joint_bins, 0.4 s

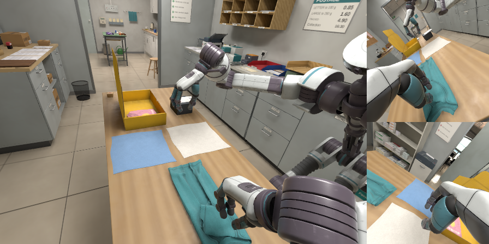R joints 108 59 -49 108 64 -89 39, 779 -330 178, 1 0 -100, 100 1 1, 31, tips 22 32 153, 30 84 155, 6 84 155. L joints 109 35 -53 76 101 -88 -51, 843 143 97, 1 -4 -100, -1 100 -4, 12, tips 21 -42 153, 30 -74 155, 6 -74 155. Torso joints 286. Base. Camera 1088 315 525, -37 -77 -52, -92 39 7

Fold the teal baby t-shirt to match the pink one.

127 128 128 128 128 128 128 67 128 128 128 128 128 128 128 128 128 112 137 140 128 146 139 112 46 128 131 128 128 126 128 128 126 128 129 128 128 128
